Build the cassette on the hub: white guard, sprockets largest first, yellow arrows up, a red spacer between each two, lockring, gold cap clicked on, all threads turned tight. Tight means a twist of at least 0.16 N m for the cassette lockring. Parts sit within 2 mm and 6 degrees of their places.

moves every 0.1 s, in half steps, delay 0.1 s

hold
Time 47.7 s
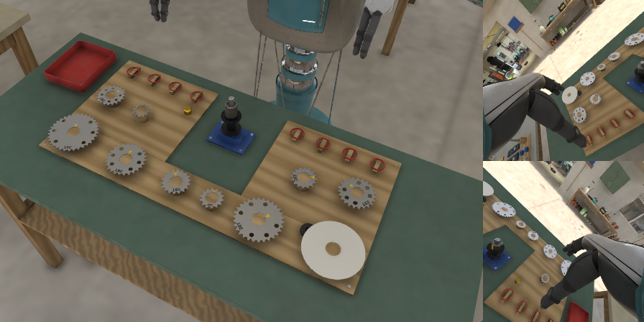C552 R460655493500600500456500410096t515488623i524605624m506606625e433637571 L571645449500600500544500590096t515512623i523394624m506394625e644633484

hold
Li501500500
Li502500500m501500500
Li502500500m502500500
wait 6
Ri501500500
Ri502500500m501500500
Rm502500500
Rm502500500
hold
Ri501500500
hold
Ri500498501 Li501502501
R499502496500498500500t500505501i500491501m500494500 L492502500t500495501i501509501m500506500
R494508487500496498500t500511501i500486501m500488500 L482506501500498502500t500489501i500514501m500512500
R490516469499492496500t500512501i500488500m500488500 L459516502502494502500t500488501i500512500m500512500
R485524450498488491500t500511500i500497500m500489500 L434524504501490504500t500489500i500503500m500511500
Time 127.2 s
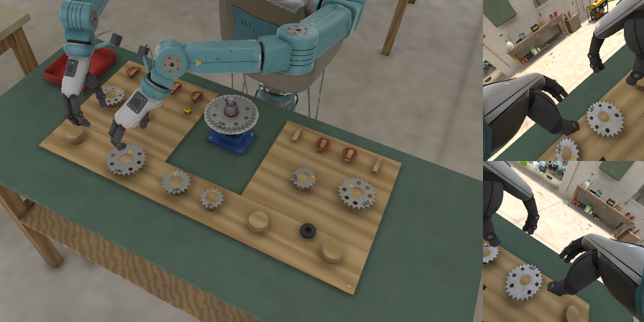C552 R410694439521597491455502411056t515512624i524582625m506582625e423652536 L437694422484597516563498578056t515489624i524418625m506418625e532654450

hold
hold
hold
hold
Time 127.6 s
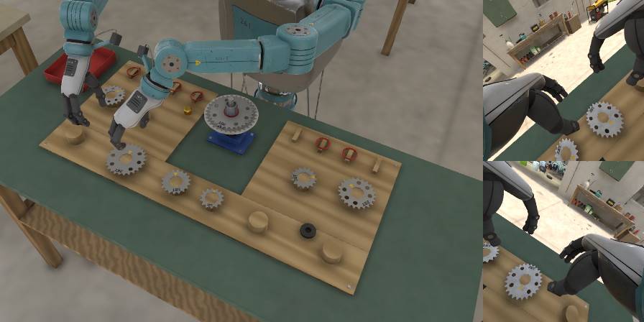C552 R411694438521597491455502411056t515512624i524582625m506582625e424652536 L437694421483597516563498578056t515489624i524418625m506418625e532654450

hold
hold
R500518500 L500518500
R500540500 L500540500
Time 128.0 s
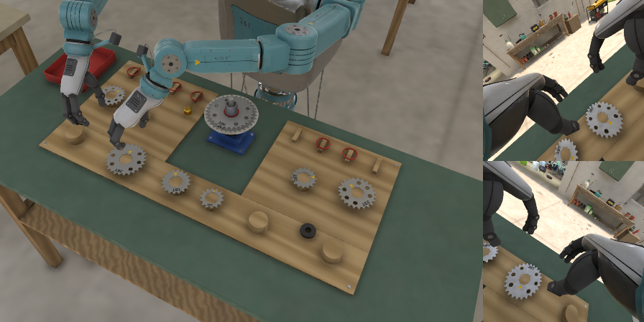C552 R411694439521597491455502411056t515512624i524582625m506582625e424652536 L437694422483597516563498578056t515489624i524418625m506418625e532654450

R498574500 L498574498
R498602498 L498600500
R496616497 L498614500e499552494
R498610500 L498610500e496548499
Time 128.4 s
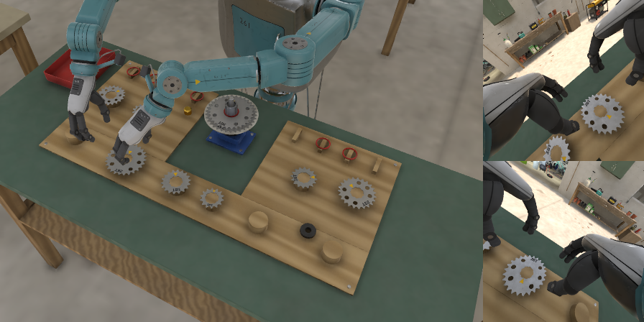C552 R411715438521597492455502411056t515512624i524582625m506582625e421663536 L437715421484597516563498578056t515489624i524418625m506418625e532664448

R500584500 L498584500
R500554500 L500552500
R500526500 L500524500
hold
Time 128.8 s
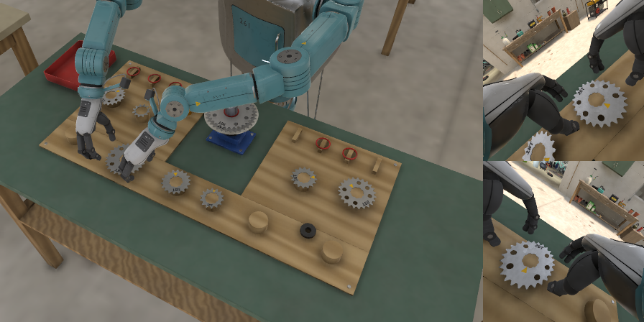C552 R410728438521597492455502411056t515512624i524582625m506582625e421669535 L437728421483597516563498578056t515489624i524418625m506418625e531670448

L500500500
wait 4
R500498498 L502500498
hold
hold
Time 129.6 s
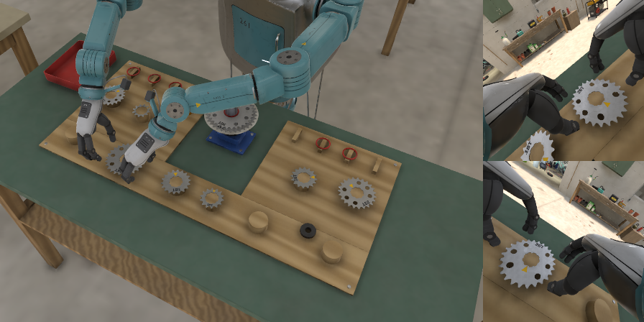C552 R410728438521597491455502411056t515512624i524582625m506582625e422670535 L437728421483597516563498578056t515489624i524418625m506418625e532671448

hold
R500508500 L500508500
R500516500e502504498 L500516500
R500524500e504502499 L498524500
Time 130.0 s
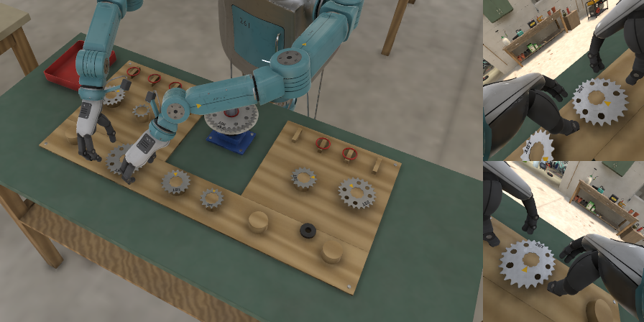C552 R411729438521597491455502411056t515512624i524582625m506582625e422670535 L437730421483597516563498578056t515489624i524418625m506418625e531672448

R500526502e502508498 L498526500
R500524502 L498524502
R500520500 L498518502
R502510498 L498510502
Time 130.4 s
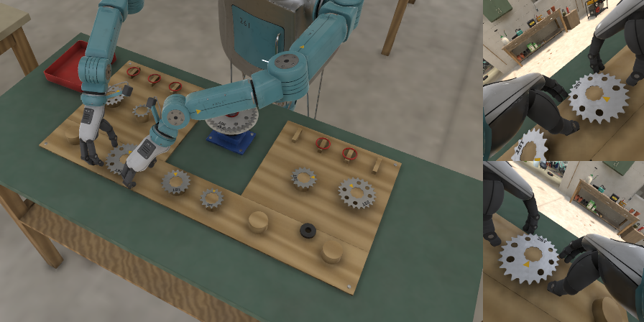C552 R411734438521597491455502411056t515512624i524582625m506582625e423672534 L436734421483597516563498578056t515489624i524418625m506418625e530674449

R505504497 L498504502
R507500497 L495500505
R507500497 L493500507
R509500496 L493500507
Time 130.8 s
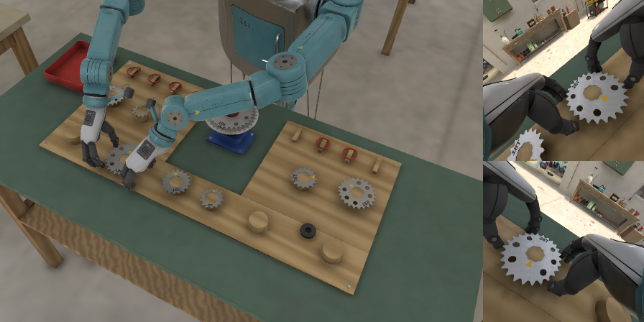C552 R412735438521597491455502411056t515512624i524582625m506582625e423672534 L435735422483597516563498578056t515489624i524418625m506418625e529675450

R509500496 L493500505
R507500495 L493500505
R505498497 L495498503
R504492499 L498492502
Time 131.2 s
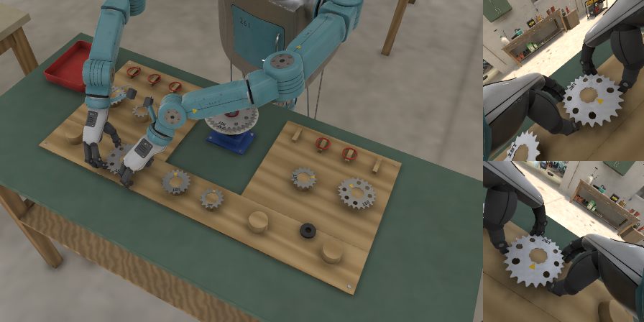C552 R413735437521597491455502411056t515511624i524582625m506582625e424672533 L434735423483597516563498578056t515489624i524418625m506418625e528675451

R502482498 L498482502
R500472500 L500472502
R502466500 L500466500
R502470500 L500470500t502499500i500501500
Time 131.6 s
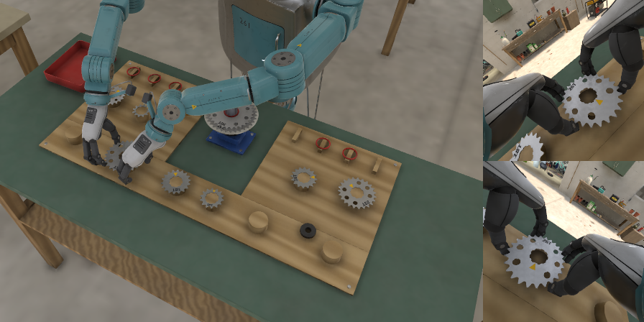C552 R413731437521597491455502411056t515511624i524583625m506582625e423671534 L434731423483597516563498578057t514489624i524417625m506418625e528673450

R500476500 L500478500
L500488502
R500496500i500499500 Lt502499500
Rt501501500
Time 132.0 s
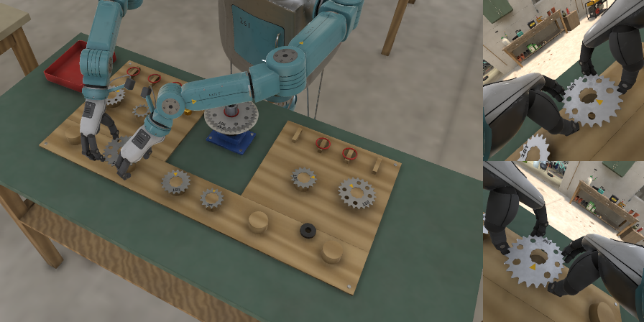C552 R414727437521597491455502411056t514511624i524582625m506582625e423668534 L434727423483597516563498578056t515489624i524418625m506418625e529671450

hold
R500498500 Lt502499500
R500494510t502501500 L498494510
R499486524500502500500 L498486522498502500500
R499472547500506500500 L498470544498504500500e507472495
R501458567500508500500i501499500 L496458564500506500500t502499500e507462497
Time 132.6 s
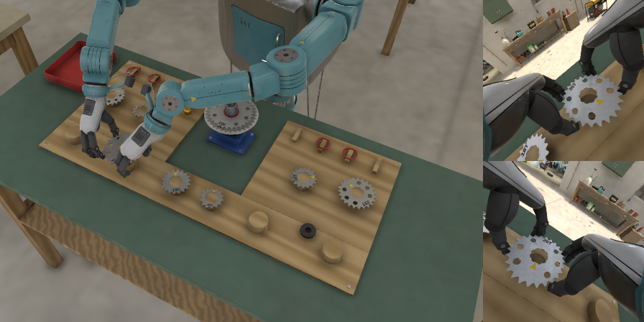C552 R413724440520597491454501411056t515511624i524582625m506582625e418664540 L434725426484597515564499577056t515489624i524418625m506418625e530668449

R500448584500508500500i501500500 L495450578500508500500e504460499
R501444592500508500500e463438589 L494446586502508500500e502464502
R500446596502508498500e470444592 L493444588502508500500e497462507
R500442596502508498500 L493442590500510500500e491460513
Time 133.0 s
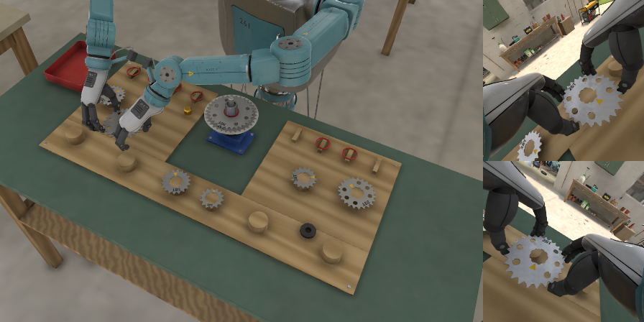C552 R413715456519598489449500414056t515511624i524582625m506582625e411654554 L433715441484597516567499574056t515489624i524418625m506418625e531662449

R500444598502510498500i499499500 L493444592500510498500e486460518
R500444594502510500500t502501500 L493446590502510498500
R500448587502508500500 L494448582502508500500
R501454578502506498500 L494452572500506500500t503499500
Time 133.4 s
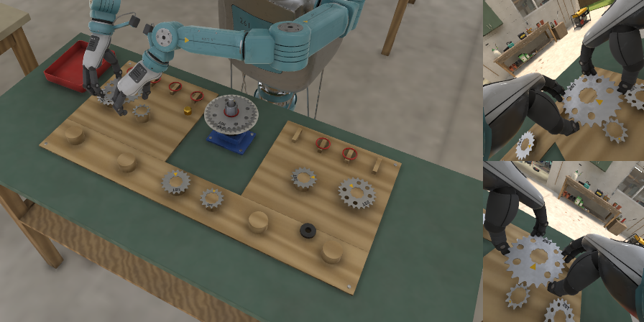C552 R413702479518598488443501418056t515511624i523582625m506582625e406645579 L431702462485597517573499568056t515489624i524418625m506418625e528652453

R502466555502504498500 L496466554500506498500
R500478535 L498480534
R499490514502502500500 L499492516t502498501
Ri501500500
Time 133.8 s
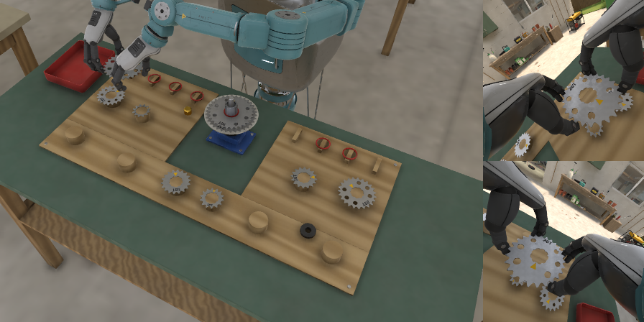C552 R413695489518598488441501420056t515511624i523582625m506582625e406645588 L431696472486597518575499566056t515489624i524418625m506418625e526649456

hold
hold
hold
Ri500499500 B500501500
L498500500t502499499 B499503500
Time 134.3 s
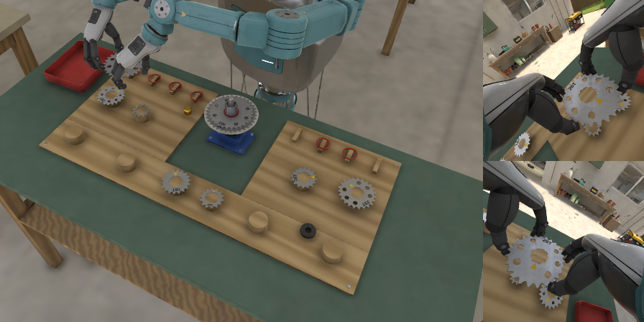C552 R413695489518598488440501420056t515511624i524583625m506582625e406645587 L431696472486597518575499566056t515489625i524418625m506418625e526649456

B498504500
B498505500
B498506500
B498507500
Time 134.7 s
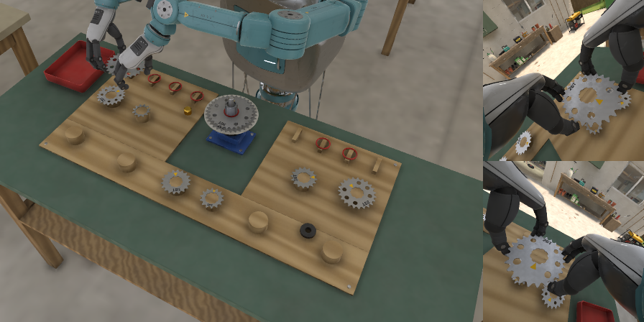C552 R415695489518598488440501420056t515511624i524583625m506582625e408645587 L433696472486597518575499566056t515489624i524418625m506418625e527649455

B497508500
B496509500
Li499500500 B496509500
B497509500
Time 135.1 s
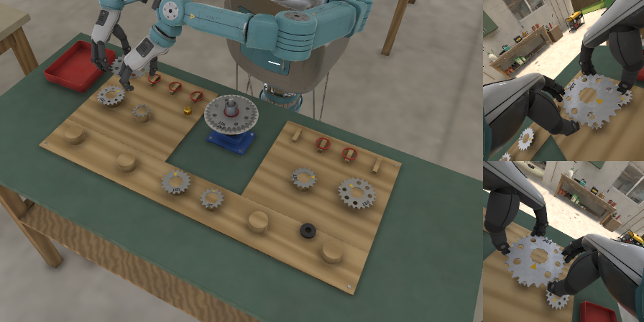C552 R419695488518598488440501420056t515511624i524583625m506582625e412645586 L437696471486597518575499566056t515489624i524418625m506418625e532649454

Ri500498500 B497509500
Lt502499501 B497509501
Li501500500 B497508501
B497507500
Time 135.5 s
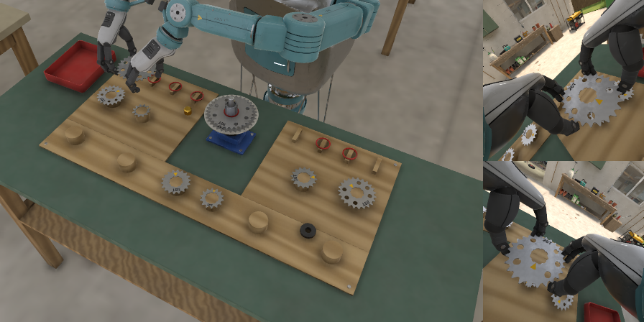C552 R423695486518598488440501420056t515511624i524582625m506582625e416645584 L441696469486597518575499566056t515489625i523418625m506418625e536649452

R500500500i500499500 Lt502498500 B497507500
B498506500
B499504500
B499503500
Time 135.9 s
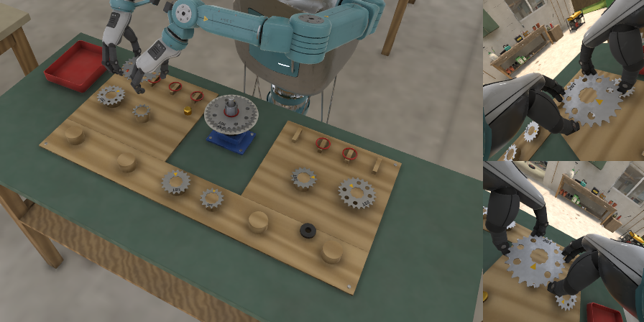C552 R426695485518598488440501420056t515511624i524582625m506582625e419645583 L444696468486597518575499566056t515489625i524418625m506418625e539649452

L498500502500500500500
hold
B499501500
B499503500
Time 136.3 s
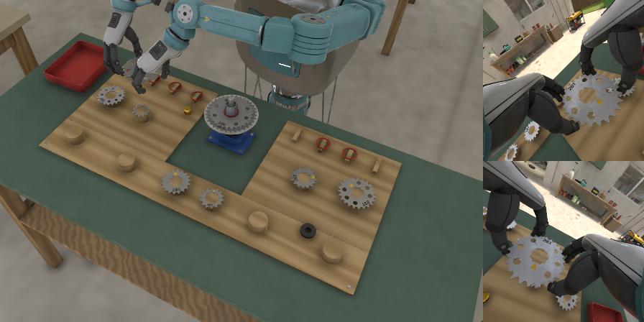C552 R426695485518598488440501420056t515511624i524582625m506582625e419645583 L444696468486597518575499566056t515489625i524418625m506418625e540649451

B498505500
B498506500
Ri501500500 B497507500
Rt503501500 B497508500
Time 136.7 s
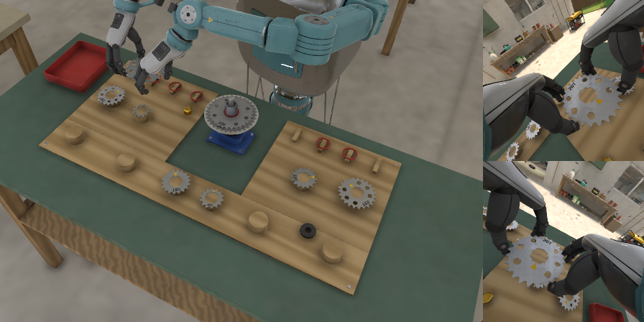C552 R429695484518598488440501420056t515511624i524582625m506582625e421645583 L446695467486597518575499566056t515489625i524418625m506418625e541649451

B497509500
B497509500
Ri500499500 Lt502499499 B497509500
Rt502500500 Li500501500 B496509500
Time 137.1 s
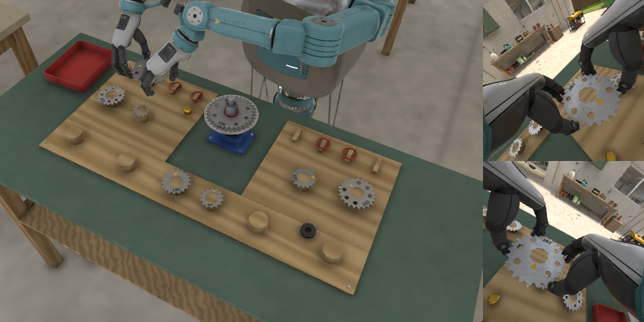C552 R433695483518598488440501420056t516511624i524583625m506582625e425645581 L450696466486597518575499566056t515489625i524417625m506418625e545649450

B496509500
B497508501
B498507501
Ri499499500 B498507500
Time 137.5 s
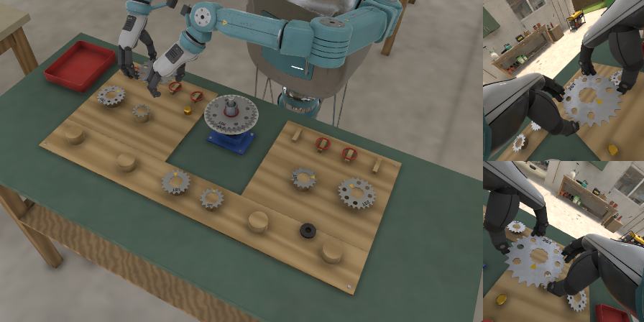C552 R437695481518598488440501420056t516511624i524582625m506582625e430645579 L455695465486597518575499566056t515489624i524418625m506418625e550649448

Lt502499501 B498506500
B498504500
Rt501501500 B499503500
hold
